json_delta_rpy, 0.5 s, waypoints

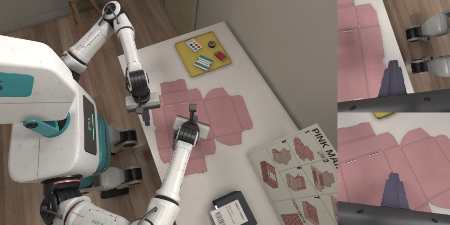R 544 3 71, 30 49 -82, 86 -52 0, 0. L 331 34 61, -6 -26 -97, -100 2 5, 0. Base. Camera 401 -265 863, 4 38 -93, 98 -20 -4

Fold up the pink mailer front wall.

{"right": {"position": {"x": -1.9, "y": 15.4, "z": -65.1}}, "left": {"position": {"x": 0.3, "y": 1.0, "z": 0.4}}}
